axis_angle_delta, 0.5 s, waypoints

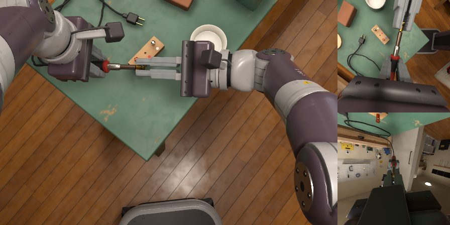R 531 8 161, 20 95 -22, -95 13 -28, 9. L 548 95 143, -2 -24 -97, -98 18 -2, 19. Camera 339 -13 824, 16 -2 -99, -11 -99 0

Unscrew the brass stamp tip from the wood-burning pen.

right position: 0.0 -0.2 0.0; rotation: 0.42 0.37 0.83 0.2; gripper: 2.0
left position: 0.1 0.1 0.1; rotation: 0.56 -0.19 0.81 0.3; gripper: 0.0
